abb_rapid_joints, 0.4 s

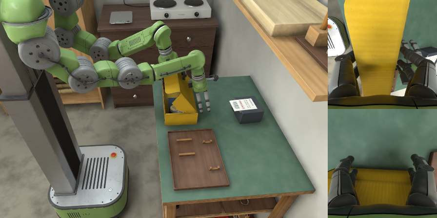R joints -21 36 28 29 151 95 -99, 672 27 70, 22 8 -97, 3 -100 -7, 126, tips 18 -73 147, 18 73 147, -18 73 146, -18 -73 146. L joints -15 -15 70 65 128 132 -35, 535 96 159, 26 0 -96, 96 0 26, 64, tips 19 47 145, 18 -34 145, -18 -35 145, -18 47 146. Torso joints 670. Base. Camera 422 -909 894, 4 73 -68, 100 -6 0
T_ROB_R: MoveAbsJ [-21.0,35.9,27.7,29.2,151.0,94.8,-99.1], vmax, fine, tool0;
T_ROB_R: g_MoveTo 126.1;
T_ROB_R: Set_thumb [18.0,-72.8,146.9];
T_ROB_R: Set_index [18.4,73.3,146.8];
T_ROB_R: Set_middle [-18.4,73.4,146.4];
T_ROB_R: Set_ring [-18.4,-73.1,146.5];
T_ROB_L: MoveAbsJ [-14.8,-15.0,69.5,64.8,128.0,131.5,-34.8], vmax, fine, tool0;
T_ROB_L: g_MoveTo 64.2;
T_ROB_L: Set_thumb [18.8,46.6,145.2];
T_ROB_L: Set_index [18.4,-33.6,145.0];
T_ROB_L: Set_middle [-18.4,-35.0,144.9];
T_ROB_L: Set_ring [-18.4,46.5,146.2];
Set_torso [669.9];
Set_base [0.0,0.0,0.0];

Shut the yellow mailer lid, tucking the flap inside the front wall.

T_ROB_R: MoveAbsJ [-21.0,36.0,27.6,29.1,151.0,94.7,-99.0], vmax, fine, tool0;
T_ROB_R: Set_index [18.4,72.7,147.0];
T_ROB_R: Set_middle [-18.4,72.5,146.4];
T_ROB_R: Set_ring [-18.4,-73.4,146.6];
T_ROB_L: MoveAbsJ [-15.3,-19.5,79.4,64.4,121.6,140.7,-41.3], vmax, fine, tool0;
T_ROB_L: g_MoveTo 66.1;
T_ROB_L: Set_thumb [18.8,42.2,146.5];
T_ROB_L: Set_index [18.4,-40.6,146.5];
T_ROB_L: Set_middle [-18.4,-40.4,146.4];
T_ROB_L: Set_ring [-18.4,42.8,146.3];
